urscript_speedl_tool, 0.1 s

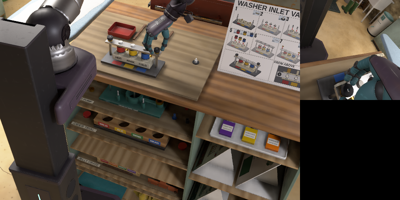R 52 855 1215, 1 100 -1, -94 1 -33, 30, tips 16 24 124, 24 70 125, 7 69 125, -10 41 65, -22 40 59. Base. Camera 1856, 2 68 73, 100 -3 0

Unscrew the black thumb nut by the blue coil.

speedl(in_tool([-0.006, -0.001, 0.002, -0.04, -0.02, 2.05]), a=5)
rq_move(175)
set_thumb([0.000, 0.000, 0.000])
set_index([0.000, 0.000, 0.000])
set_middle([0.000, 0.000, 0.000])
set_ring([0.000, 0.000, 0.000])
set_little([0.009, -0.011, 0.006])
set_base([0.000, 0.000, 0.00])
